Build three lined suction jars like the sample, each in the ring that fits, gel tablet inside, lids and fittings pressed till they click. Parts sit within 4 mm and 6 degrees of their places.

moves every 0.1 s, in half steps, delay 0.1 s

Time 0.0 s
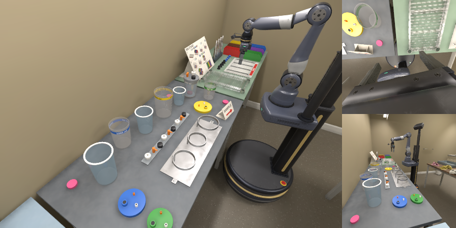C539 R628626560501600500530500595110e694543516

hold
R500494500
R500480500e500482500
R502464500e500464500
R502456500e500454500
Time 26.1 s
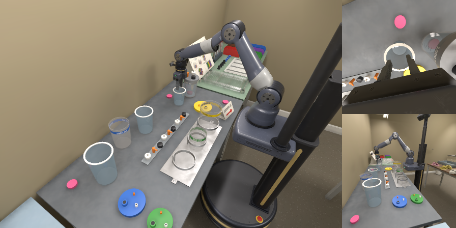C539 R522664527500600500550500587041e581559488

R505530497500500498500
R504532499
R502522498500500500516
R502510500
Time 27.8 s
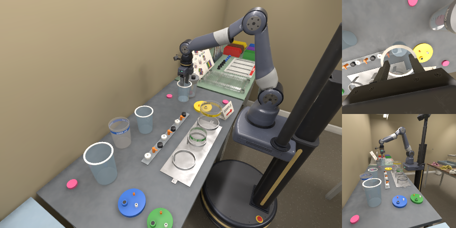C539 R528640497500600500550499587055e596543469

R526422397
R524424399
R523428401
R521446412
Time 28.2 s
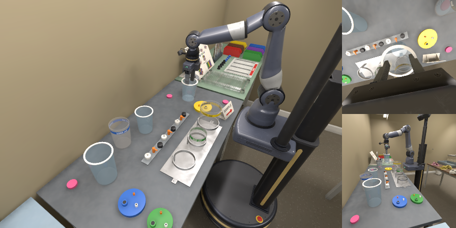C539 R533623474500600501550499587055e609536458

R518466420
R520484408
R523496390
R527504381
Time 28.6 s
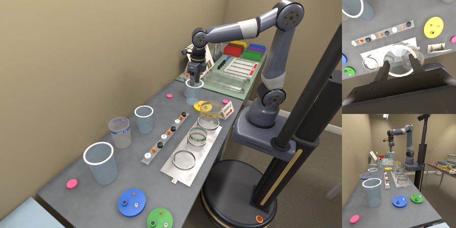C539 R538617455501600501550499587055e617534453

R528514377
R526536385
R523560401
R514566433
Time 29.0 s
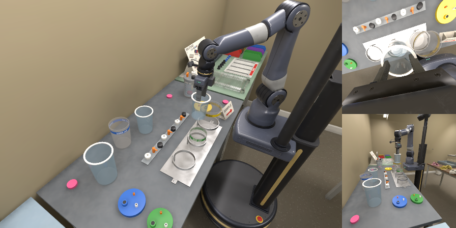C539 R543623429500600501550499587055e620534449

R508558463
R505542485
R503528496
hold
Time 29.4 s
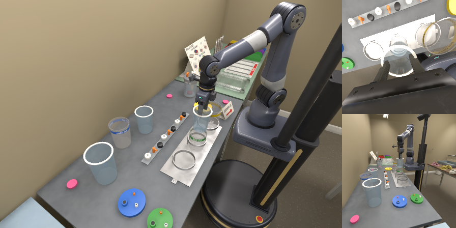C539 R545634422501600501550499587055e615535445

R500502502
hold
R502500502
R502504502
R500530502
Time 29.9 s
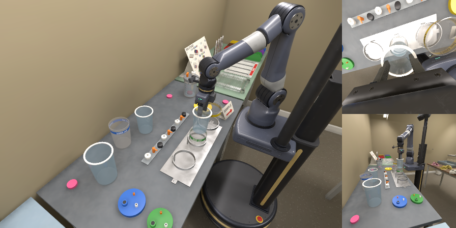C539 R544635422500600500550499587055e614535445

R498564502
R498592502
R500602502
R502598502498500502500
